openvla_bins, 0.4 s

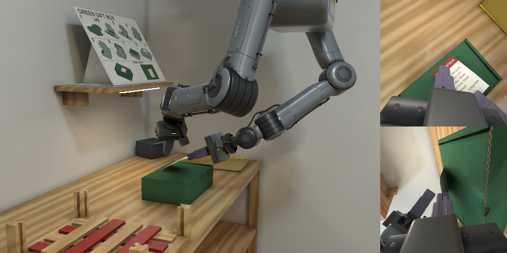R 6 100 1349, -88 31 36, 34 94 1, 0. L -80 83 1356, -19 72 66, 95 -4 32, 0. Base. Camera 1241, 1 -99 -16

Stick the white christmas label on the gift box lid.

134 143 127 128 128 128 0 135 145 148 128 128 128 0 128 128 128
